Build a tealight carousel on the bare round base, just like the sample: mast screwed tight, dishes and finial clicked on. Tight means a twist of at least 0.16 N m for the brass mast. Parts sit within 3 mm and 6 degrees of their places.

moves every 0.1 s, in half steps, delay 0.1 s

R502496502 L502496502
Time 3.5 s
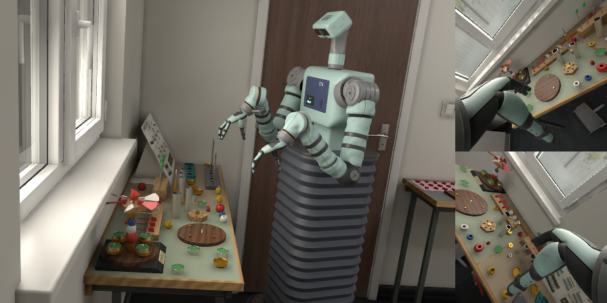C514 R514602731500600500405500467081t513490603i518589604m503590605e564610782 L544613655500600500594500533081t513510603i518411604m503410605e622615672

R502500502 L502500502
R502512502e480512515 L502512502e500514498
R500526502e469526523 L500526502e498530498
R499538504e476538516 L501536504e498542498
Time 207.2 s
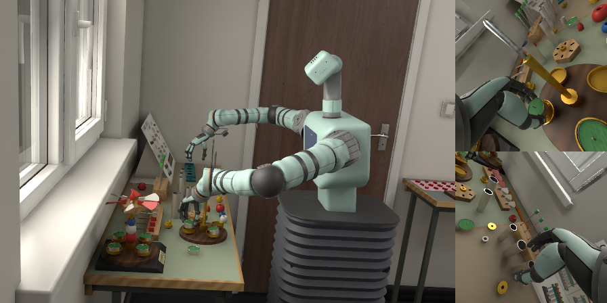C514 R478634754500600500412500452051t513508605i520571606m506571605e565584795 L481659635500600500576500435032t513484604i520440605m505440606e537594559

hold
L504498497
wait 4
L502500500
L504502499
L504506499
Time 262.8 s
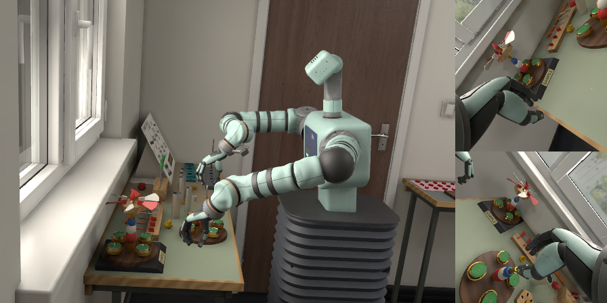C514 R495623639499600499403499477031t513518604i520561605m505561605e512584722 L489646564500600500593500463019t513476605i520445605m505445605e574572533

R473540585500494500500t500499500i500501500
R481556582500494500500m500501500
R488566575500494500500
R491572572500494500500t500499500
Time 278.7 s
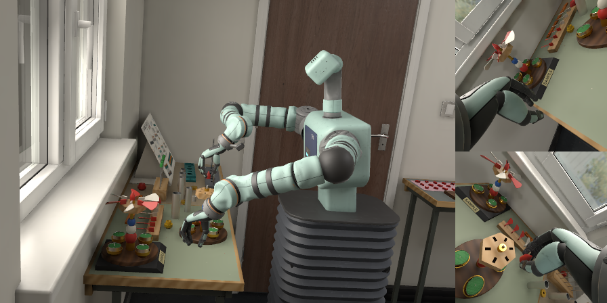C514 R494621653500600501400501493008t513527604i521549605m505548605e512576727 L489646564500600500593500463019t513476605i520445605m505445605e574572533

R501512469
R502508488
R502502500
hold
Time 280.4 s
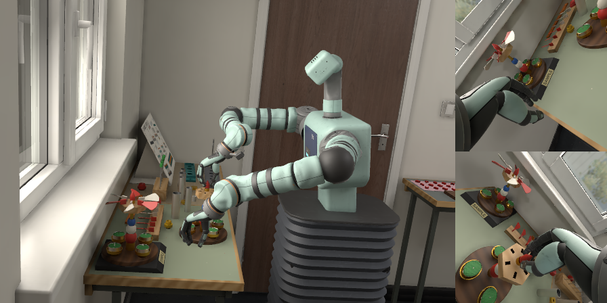C514 R494626643500600501400500493008t512528604i520549605m505548605e512580719 L489646564500600500593500463019t513476605i520445605m505445605e574572533

Ri500501500m500501500
Rt500499500i500502500m500502500
Rt500499500i500503500m500503500
Rt500498500i500503500m500503500
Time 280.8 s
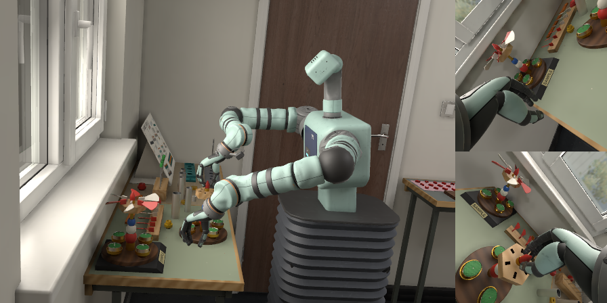C514 R494626643500600501400500493012t512525604i520551606m505550606e512580719 L489646564500600500593500463019t513476605i520445605m505445605e574572533

Rt501492500i500509500m500510500
Rt501493500
hold
hold
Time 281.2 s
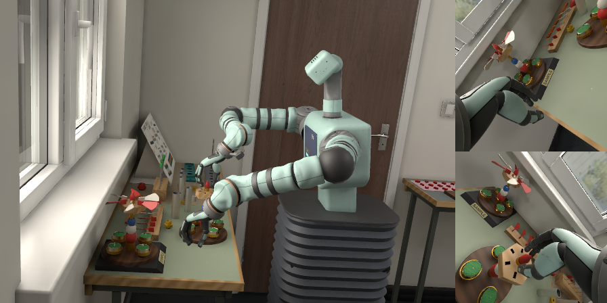C514 R494626643500600501400500493025t512520604i520558606m505558606e512580719 L489646564500600500593500463019t513476605i520445605m505445605e574572533

hold
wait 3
R502488502
R502474502
R502466502e500488500
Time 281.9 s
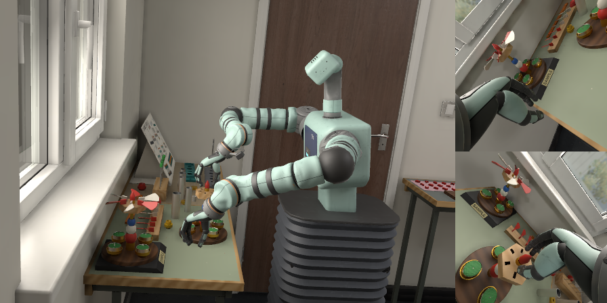C514 R494626643500600501400500493030t513518604i520560606m505560606e512579719 L489646564500600500593500463019t513476605i520445605m505445605e574572533

R502464502
R503472504
R503486504
hold
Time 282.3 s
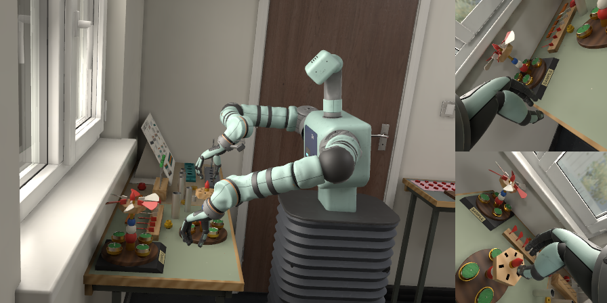C514 R494619643500600501400500493030t513518604i520560606m505560606e512575719 L489646564500600500593500463019t513476605i520445605m505445605e574572533

hold
Ri500501500
Rt513504500i500510500m500504501
Rt534522494i501526498m500523502
Rt543539481i502544488m500543498
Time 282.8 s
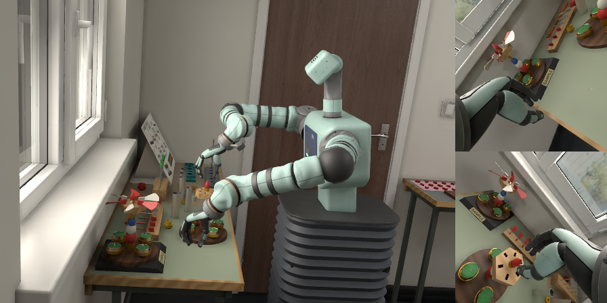C514 R494619643500600501400500493030t513518604i520561606m505560606e512575719 L489646564500600500593500463019t513476605i520445605m505445605e574572533

Rt531552467i502548477m499553487
Rt502553462i501532481m498541483
Ri500514489m498522486
Rt488516489i500506494m499510492
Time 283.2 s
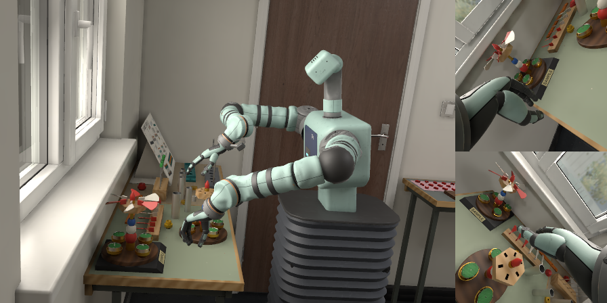C514 R494619643500600501400500493032t561570574i523614588m505616598e512575719 L489646564500600500593500463019t513476605i520445605m505445605e574572533

Rt492504499i500504496m500506494
R502498502500500502500t496502500m500505494
R498506502499500506500
R492516501498500512500i500501498
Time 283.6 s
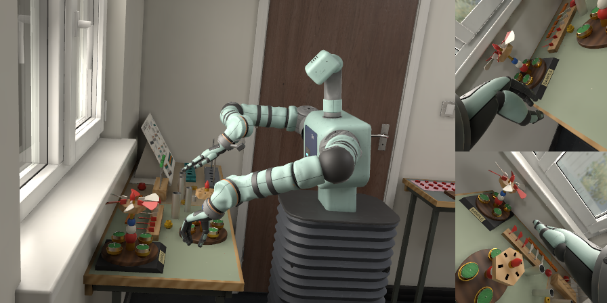C514 R494619643500600501400500493024t547587563i523621582m504626589e512575719 L489646564500600500593500463019t513476605i520445605m505445605e574572533

R490524500498500523500
R492528499497500531500t501500500
R494530499498500535500i500501499
R491530497498500537500
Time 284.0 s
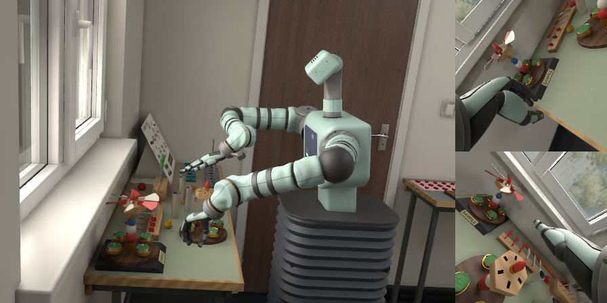C514 R491625642484599499402484493023t547587563i522620583m504626589e512580719 L489646564500600500593500463019t513476605i520445605m505445605e574572533

R491530495497500533500t499500500
R493530495497500529500i500502498
R498528498498500523500
R500526500499500516500
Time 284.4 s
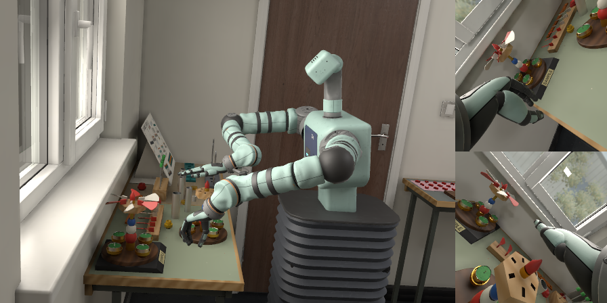C514 R488632641460591497409459494024t546587562i523621581m504626589e513587716 L489646564500600500593500463019t513476605i520445605m505445605e574572533

R502526500
R502526502
R502522502
R502516502
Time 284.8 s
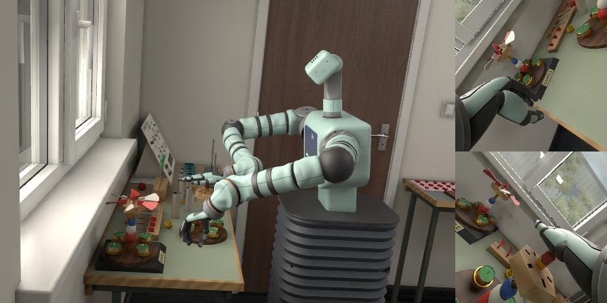C514 R487638640453588497412453494024t546587562i522621581m504626589e514592715 L489646564500600500593500463019t513476605i520445605m505445605e574572533

R503514504
R503518504
R500518502
hold
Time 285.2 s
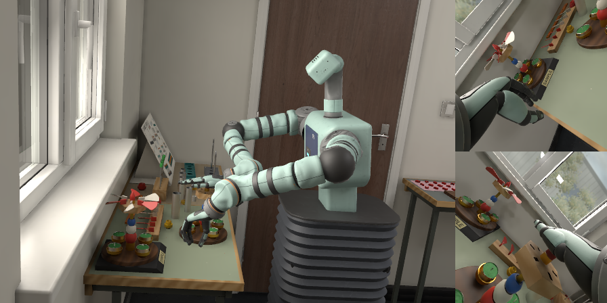C514 R488640640453588497412453494024t546587562i522621581m504626589e514593715 L490646564499600500593500463019t513476605i520445605m505445605e574572533

hold
R498498500
R498480502500498502500e496486501
R499460506501496504500e493470509
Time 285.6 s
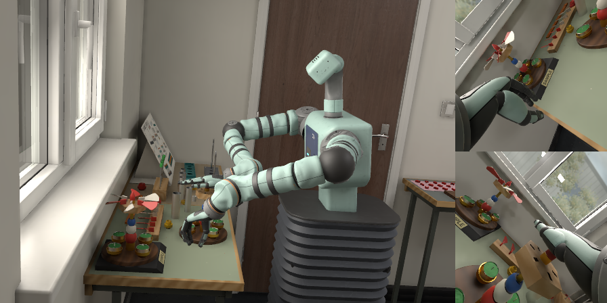C514 R488640640454589497411454494024t546587562i522621581m504626589e514593715 L490646564500600500593500463019t513476605i520445605m505445605e574572533

R502444512500492502500e493462519
R496444527504484497500e491448544
R486456541507474493500
R475472547509468492500
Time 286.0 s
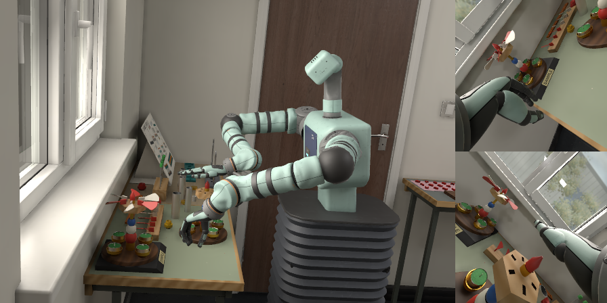C514 R486630643455589495412455486024t546587562i522621581m504627589e512585720 L489646563500600500593500463019t513476605i520445605m505445605e574572533

R467492546511466492500
R466510540511468494500
R467520532509472494500
R475524520505480495500
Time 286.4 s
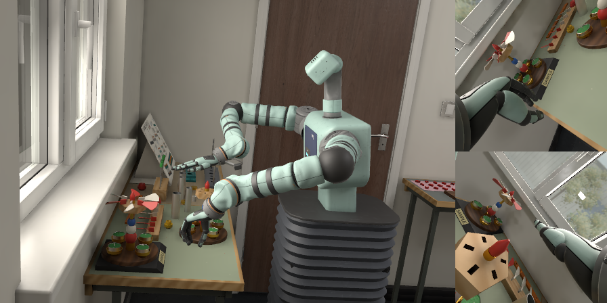C514 R480629652461592492416461461024t546587562i522621581m504627589e513576737 L489646564500600500593500463019t513476605i520445605m505445605e574572533

R484522511504486497500e504500512
R493512505e500500502
Re500502500
hold
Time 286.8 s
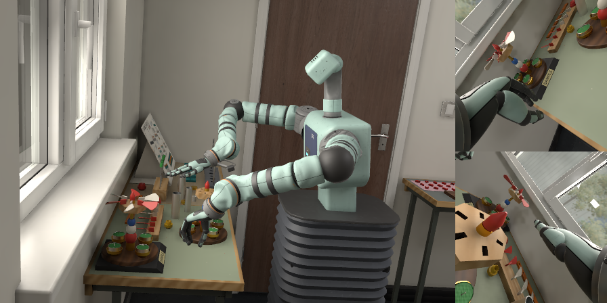C514 R475634655464593491421465450024t546587562i522621581m504627589e514575741 L489646564500600500593500463019t513476605i520445605m505445605e574572533

hold
Ri500499501m500501498
Rt509494504i498495505m500496504
Rt520472517i495486513m499465517
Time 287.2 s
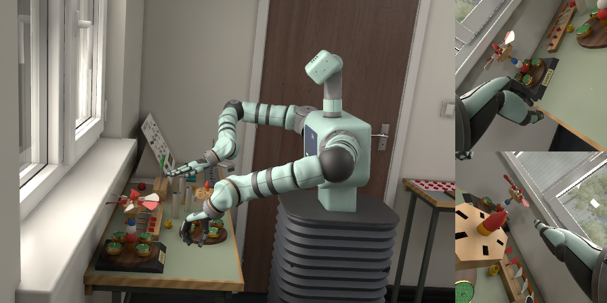C514 R475634655464593491421465450024t546587562i522621581m504627589e514575741 L489646564500600500593500463019t513476605i520445605m505445605e574572533

Rt512447532i492477517m500426504
Rt484428538i493476515m501420473
Rt451426525m502448456
Rt454453512i498492503
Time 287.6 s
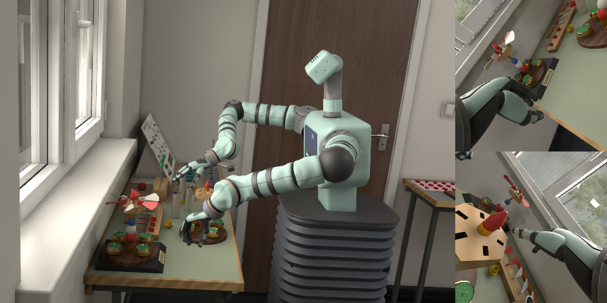C514 R475634655464593491421465451022t561541593i515597601m504554596e514575741 L489646564500600500593500463019t513476605i520445605m505445605e574572533

Rt470472499
hold
Rt495494498
Rm500500499
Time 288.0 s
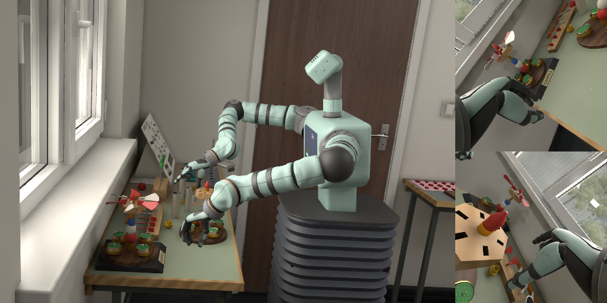C514 R475634655464593491421465451058t515492604i513589604m505536563e514575741 L489646564500600500593500463019t513476605i520445605m505445605e574572533

R501500504t498507501i500492502
R492504513500498500500t499513501i500486502
R482510525502494500500t500516501i500484501
R472510537506484499500t500513500i500488500
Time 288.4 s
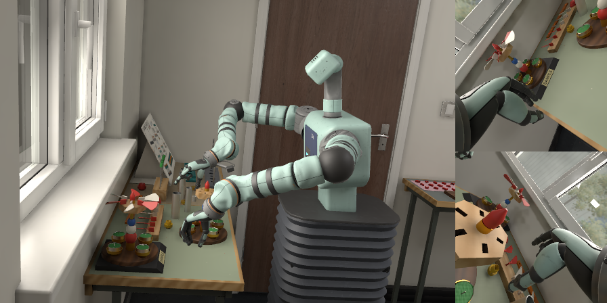C514 R475634655464593491421465450055t513493604i513585605m505536562e515576742 L489646564500600500593500463019t513476605i520445605m505445605e574572533

R464510542508476499500t500512500i500489500
R465506544510472496500t500514500i500488500e510466525
R465502544512470496500t500513500i500488500
R466496542512468498500i500489500
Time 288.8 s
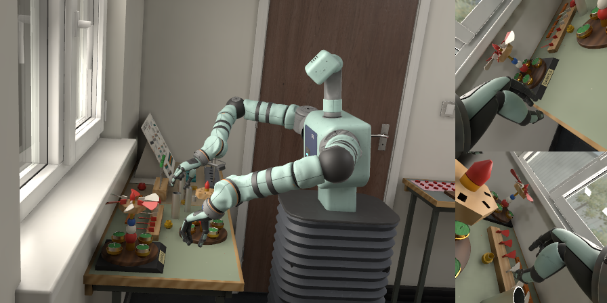C514 R467637664467594491430469436026t513512605i513566605m505536562e517572748 L489646564500600500593500463019t513476605i520445605m505445605e574572533

R468496538512468500500t500504500i500495500
R470496537512468500500t500503500i500496500
R472498537512468500500t500501500i500499500
R469498535512468502500t500503499i500494499
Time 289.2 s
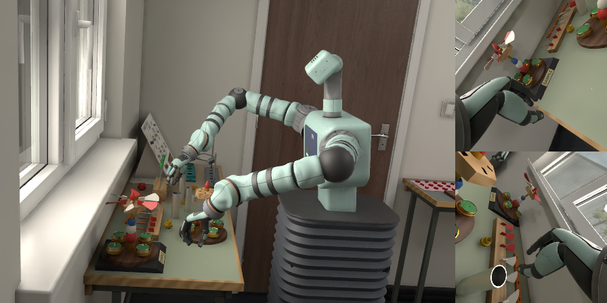C514 R459638673470595492448477418013t513521605i513557606m505536562e518561748 L489646564500600500593500463019t513476605i520445605m505445605e574572533

R469500535511468502500t500502500i500499500
R472508537511468502500t500503499i500497499
R473516535513468504500t500501500i500502500
R478530530513470506500e485540482
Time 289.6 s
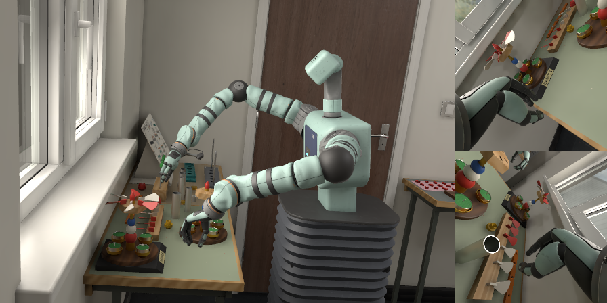C514 R452638680470595493468483407009t513523604i513554605m505536562e517555739 L489646564500600500593500463019t513476605i520445605m505445605e574572533

R482544525511470506500e485562494
R487554520509472505500e487570492
R494556513507478505500
R499546506505486503500
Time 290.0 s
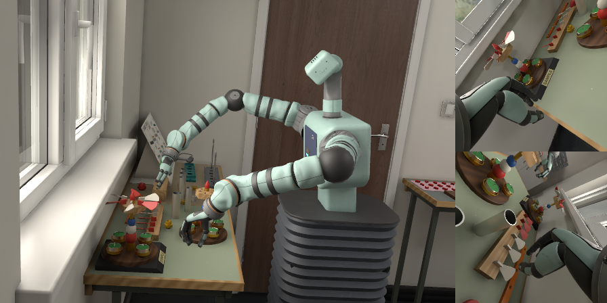C514 R446648686467594494495492401009t513524604i513555605m505536562e514565736 L489646564500600500593500463019t513476605i520445605m505445605e574572533

R503530504
R504512501
R504502501500500502500
hold
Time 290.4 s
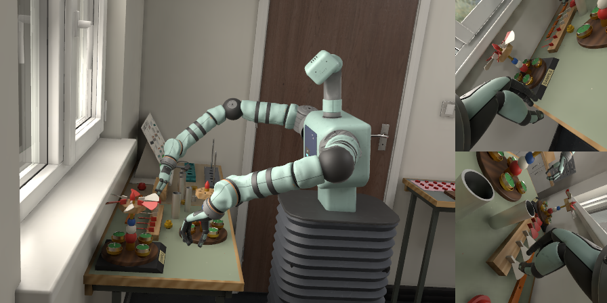C514 R446656687466594494501494400009t513524604i513555605m505536562e513573735 L489646564500600500593500463019t513476605i520445605m505445605e574572533

hold
R502508500
R502518500t500502500i500498500
R504526499498500500500t500504500i500496500
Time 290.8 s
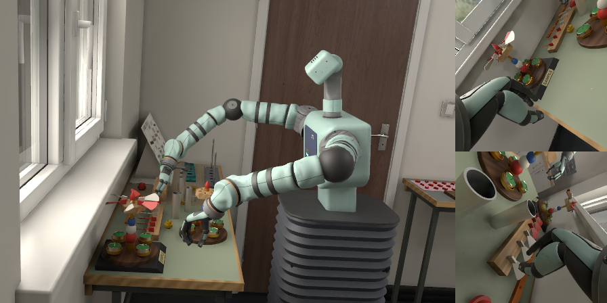C514 R446657687466594494501494400009t513524604i513555605m505536562e513574734 L489646564500600500593500463019t513476605i520445605m505445605e574572533

R504528501
R502522502t500504500i500496500
R502516502500500500500t499503500i500496500
R504508501t499503500i500496500
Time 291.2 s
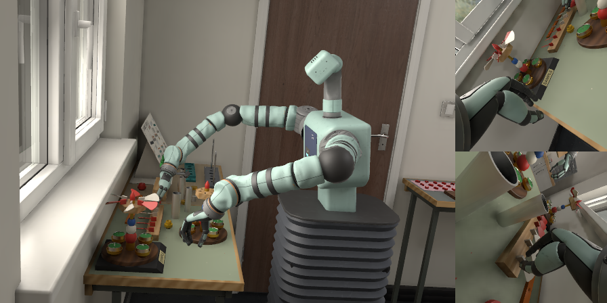C514 R446663686466594493501493400004t513527604i513551605m505536562e513580734 L489646564500600500593500463019t513476605i520445605m505445605e574572533

Rt500503500i501495500
Rt500504500i500495500
Rt500504500i500495500
Rt500501499i500498499
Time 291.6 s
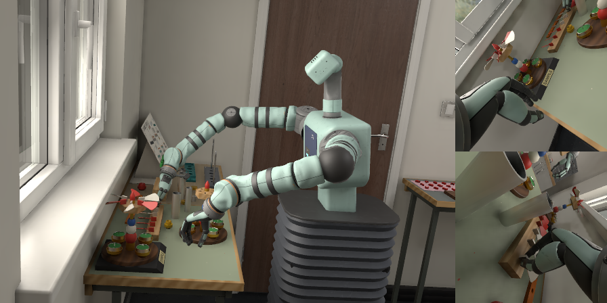C514 R446665686466594493501493400000t513530604i514547606m505536562e513581733 L489646564500600500593500463019t513476605i520445605m505445605e574572533

Rt501505498i501493497m500500499
Rt501510496i502489495m500500497
R502496502t501513495i502490495
R502484502i501492496m500500497
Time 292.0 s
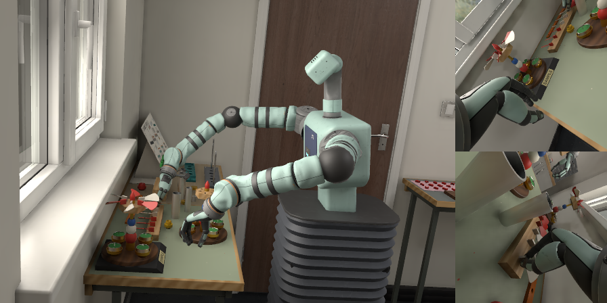C514 R446665686466594493501493400000t513530604i514543605m505536561e513581733 L489646564500600500593500463019t513476605i520445605m505445605e574572533

R502470502t501512496i501493496m500500497
R504464501
R506458501500498500500t502513496m500500497
R515444493500496500500
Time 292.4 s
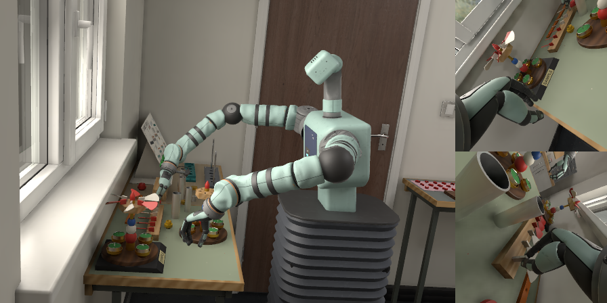C514 R446660686466594493501493400000t512531604i514544605m505536557e513576734 L489646564500600500593500463019t513476605i520445605m505445605e574572533

R528432483500494500500
R541424475500492500500t501509496i502489495m500500498
R549418468500490498500
R554418459500488498500
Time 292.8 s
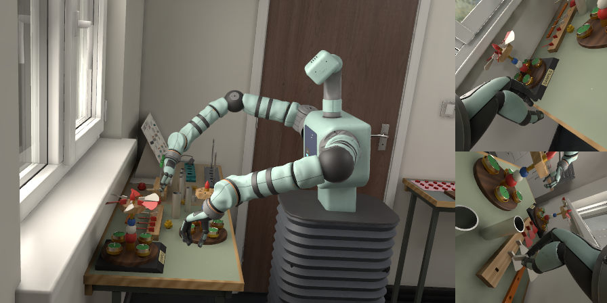C514 R450649683466594492505494400000t513533604i514545605m505537555e515562737 L489646564500600500593500463019t513476605i520445605m505445605e574572533

R555424453500486500500t502510497m500501498
R556430446500486498500
R557436442498486498500
R560446436498486498500
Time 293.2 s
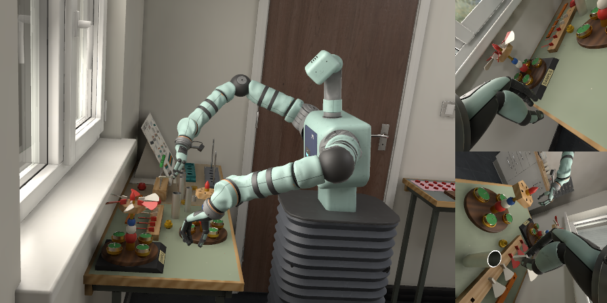C514 R463630672467594489515494401000t513532604i514545605m505537553e519546736 L489646564500600500593500463019t513476605i520445605m505445605e574572533

R562456429500488500500
R560470421500490500500
R560484419500490498500
R555498426
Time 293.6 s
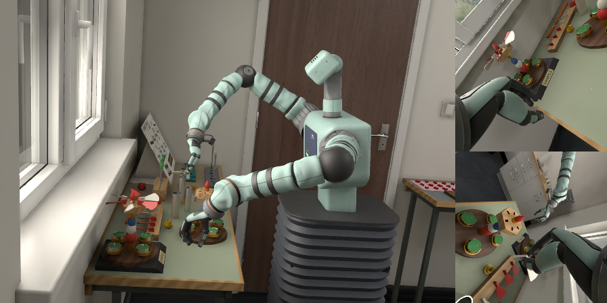C514 R477621656468594486524494403000t513532604i514545605m505538553e522537728 L489646564500600500593500463019t513476605i520445605m505445605e574572533

R546510436498496500500
R531514456
R521514476
R511508492
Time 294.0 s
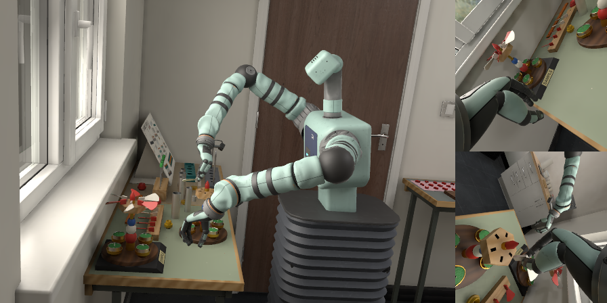C514 R486622642469594485527494404000t513532604i514545605m505538553e522537719 L489646564500600500593500463019t513476605i520445605m505445605e574572533

hold
R502496502
hold
hold
R502500502497502505500
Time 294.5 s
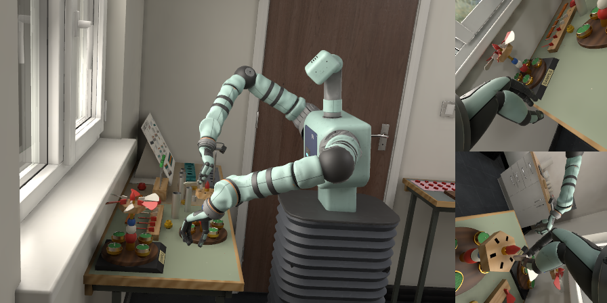C514 R488624640469594484527493404000t513532604i514545605m505538553e521538718 L489646564500600500593500463019t513476605i520445605m505445605e574572533

R501502504495506509500
R501504506
R503506504
R502506502
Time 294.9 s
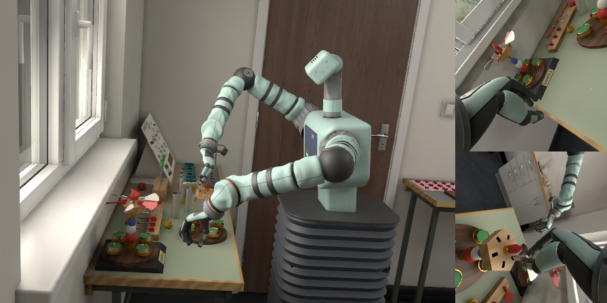C514 R487625640465592483525492403000t513532604i514545605m505538553e521540721 L489646564500600500593500463019t513476605i520445605m505445605e574572533

R502506502
R502506502
R502506502
R503506504
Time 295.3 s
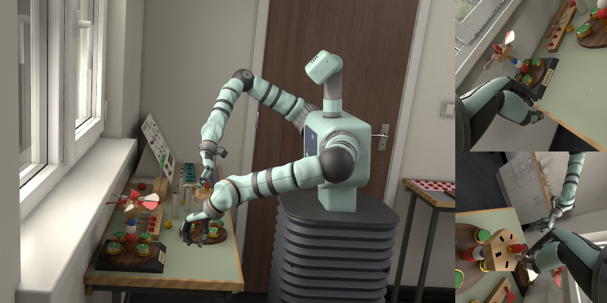C514 R487627640465592483525492403000t513532604i514545605m505538553e520541721 L489646564500600500593500463019t513476605i520445605m505445605e574572533

R503506504
R500508502
R500506502
R502502502
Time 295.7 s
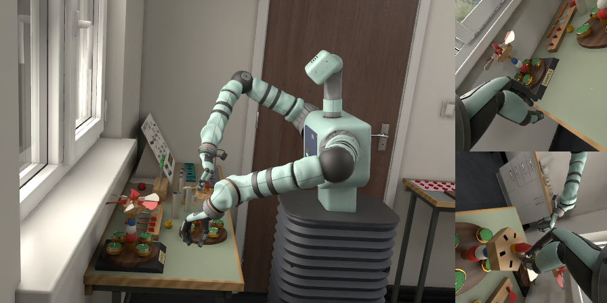C514 R487629640465592483525492404000t513532604i514545605m505538553e519543721 L489646564500600500593500463019t513476605i520445605m505445605e574572533

hold
hold
Rt501508497i501492497
Rt500503499i500497499
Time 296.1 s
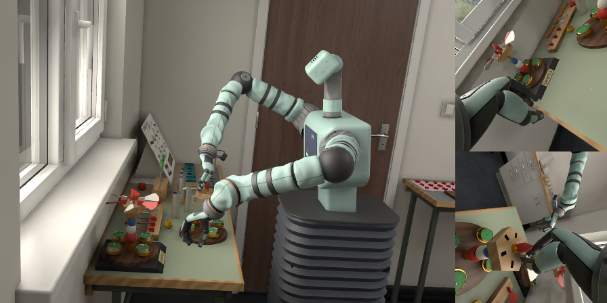C514 R487630640465592483525492404000t513532604i514545605m505538553e519544721 L489646564500600500593500463019t513476605i520445605m505445605e574572533

Rt500499500i500501500
Rt500499500i500501500
Rt500498500i500502500
Rt501498500i500502500
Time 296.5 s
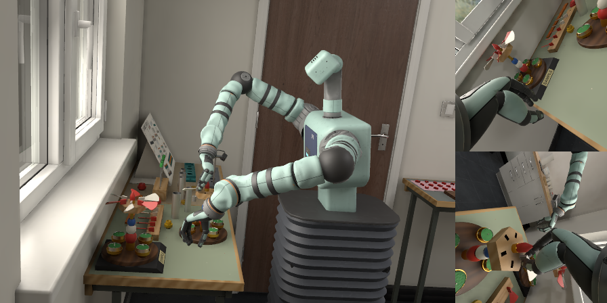C514 R487630640465592483525492403000t512531604i514547605m505538553e519544721 L489646564500600500593500463019t513476605i520445605m505445605e574572533

Rt500497500i499503500
Ri499503500m500500502
Rt500498500i499503500m500499504
Ri500503500
R503494504t500499500m500499506
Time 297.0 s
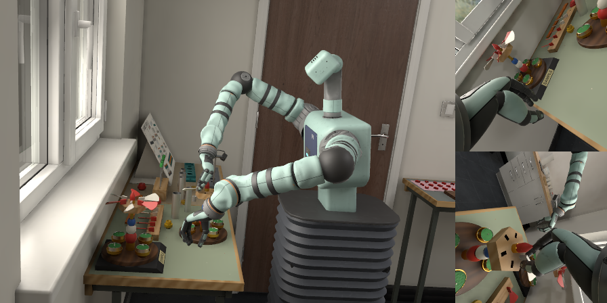C514 R487630640465592483525492404003t512528604i513550605m505537554e519544721 L489646564500600500593500463019t513476605i520445605m505445605e574572533

R503482504m500500504
R501466504t500496500i499503500m500501503
R495456517500504498500m500500502
R488450536501508496500m500500502
